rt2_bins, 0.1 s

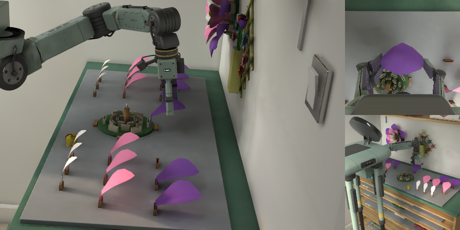R 717 -54 113, 14 0 -99, -1 -100 0, 93. Base. Camera 668 -1512 695, 4 92 -39, 100 -1 8

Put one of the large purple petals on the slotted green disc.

0 126 140 126 128 127 128 57 128 128 128
